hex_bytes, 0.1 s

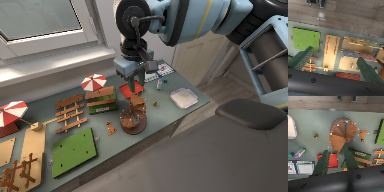R -25 268 262, 1 100 0, -72 1 -69, 34. L -441 230 -56, 0 100 0, -90 0 -43, 110. Base. Head -26 51. Camera 520, 0 78 62, 100 0 0

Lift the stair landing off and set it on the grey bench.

80087282D800800800B06800800800800800800000800800800800800
